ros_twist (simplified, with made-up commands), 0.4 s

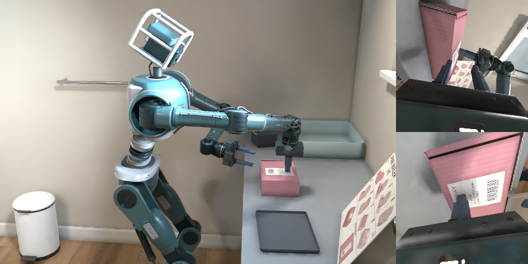R 579 -19 884, -1 11 -99, -100 -3 1, 0. L 427 30 907, 96 -24 -14, 14 -2 99, 46. Base. Camera 389 -1756 1599, -10 95 -31, 99 11 0

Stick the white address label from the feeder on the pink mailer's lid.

right_twist: {linear: {x: -0.080, y: -0.004, z: 0.007}, angular: {x: 0.00, y: 0.00, z: 0.00}}
right_gripper: {position: 0.000}
left_twist: {linear: {x: 0.013, y: 0.214, z: 0.052}, angular: {x: 0.00, y: 0.14, z: 0.00}}
left_gripper: {position: 0.078}
cmd_vel: {linear: {x: 0.000, y: 0.000}, angular: {z: 0.000}}
